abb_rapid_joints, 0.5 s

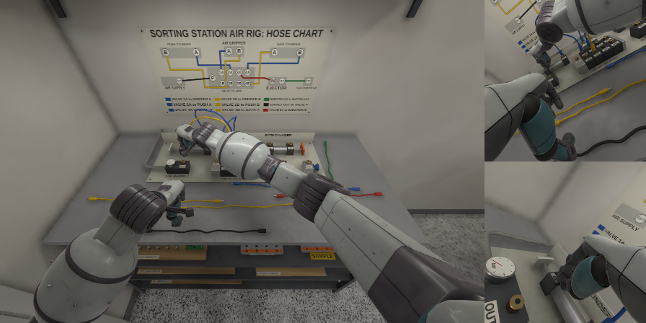R joints 64 4 -67 66 26 -35 22, 832 267 66, 35 20 -91, 66 64 39, 0, tips 20 57 150, 34 64 155, 12 78 156. L joints 8 34 -17 141 10 -93 40, 467 208 89, 5 0 -100, -99 -9 -5, 35, tips 23 -20 140, 23 -96 142, 9 -54 93. Torso joints 562. Base. Head 0 45. Camera 118 -1 665, 71 0 -71, 0 -100 0
T_ROB_R: MoveAbsJ [63.5,3.7,-66.5,66.0,26.5,-34.8,21.8], vmax, fine, tool0;
T_ROB_R: g_MoveTo 0.0;
T_ROB_R: Set_thumb [20.5,57.3,150.5];
T_ROB_R: Set_index [34.0,64.5,154.7];
T_ROB_R: Set_middle [11.5,77.8,156.0];
T_ROB_L: MoveAbsJ [7.9,33.6,-16.5,140.5,10.1,-92.9,39.5], vmax, fine, tool0;
T_ROB_L: g_MoveTo 34.9;
T_ROB_L: Set_thumb [22.6,-19.8,139.9];
T_ROB_L: Set_index [23.0,-96.1,141.6];
T_ROB_L: Set_middle [8.8,-54.0,93.2];
Set_torso [562.1];
Set_base [0.0,0.0,0.0];
Set_head [-0.1,45.0];

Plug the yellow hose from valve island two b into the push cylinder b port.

T_ROB_R: MoveAbsJ [63.5,3.6,-66.6,65.9,26.7,-34.5,21.6], vmax, fine, tool0;
T_ROB_R: Set_thumb [23.4,66.3,147.0];
T_ROB_R: Set_index [31.0,55.3,151.5];
T_ROB_R: Set_middle [8.9,96.1,159.1];
T_ROB_L: Set_thumb [22.3,-19.6,140.1];
T_ROB_L: Set_index [23.2,-96.7,141.4];
T_ROB_L: Set_middle [8.9,-54.0,93.3];
Set_base [0.0,0.1,0.0];
